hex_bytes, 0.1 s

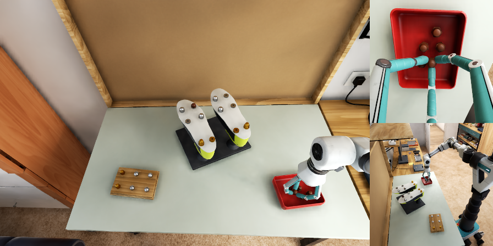R 349 818 294, 0 100 0, -38 0 -92, 13, tips 0 -13 199, 11 7 199, -11 7 200. Camera 852, -6 79 61, 100 7 0

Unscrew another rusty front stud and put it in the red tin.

7FD800812800800800FFB8007DD8078348198137D381580E
